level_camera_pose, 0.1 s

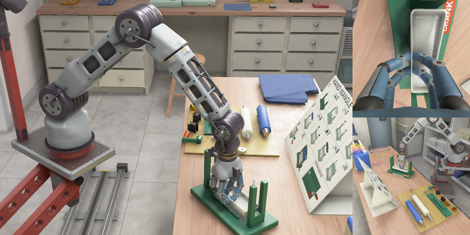R 146 883 1119, 3 100 2, 84 -3 54, 0, tips 18 -5 146, 18 7 146, -18 7 146, -18 -6 145. Base. Camera 947, -1 47 88, 100 1 0
R537721530503600502584497554000t500500500i500500500m500500500r500500500 B500500500

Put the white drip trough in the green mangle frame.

R537722530t500520488i500469480m500471482r500527484
